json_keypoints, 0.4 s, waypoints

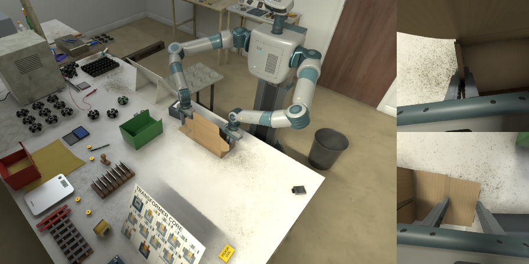R 565 -281 794, 0 4 -100, -2 -100 -4, 71. L 571 68 809, 18 0 -98, -3 -100 0, 9. Base. Camera 1480 622 2015, -53 -47 -71, -65 76 -1
{"right": {"points": [564.1, -285.7, 913.9, 565.7, -235.3, 795.9, 563.6, -326.2, 792.1]}, "left": {"points": [549.1, 68.7, 927.2, 570.8, 54.0, 809.2, 571.6, 82.9, 809.3]}, "base": [0.0, 0.0, 0.000]}

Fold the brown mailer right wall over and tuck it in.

{"right": {"points": [562.9, -277.1, 936.6, 564.0, -224.2, 819.9, 561.8, -314.0, 813.9]}, "left": {"points": [550.3, 68.8, 923.7, 571.0, 58.5, 805.5, 571.5, 78.5, 805.5]}, "base": [0.0, 0.2, 0.000]}
